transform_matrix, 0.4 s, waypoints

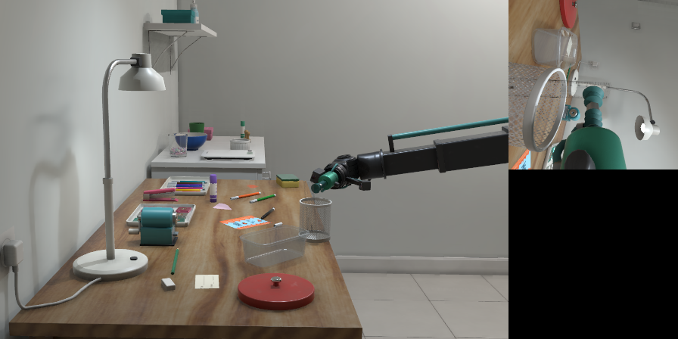R 623 600 135, -24 97 -10, -36 1 93, 40. Camera -283 1708 451, 70 -69 -19, -70 -71 1
matrix: -0.903 -0.357 -0.240 0.623 -0.260 0.008 0.966 0.600 -0.343 0.934 -0.100 0.135; gripper: 0.040

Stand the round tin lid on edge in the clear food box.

matrix: -0.838 -0.468 -0.282 0.556 -0.390 0.152 0.908 0.623 -0.382 0.871 -0.310 0.147
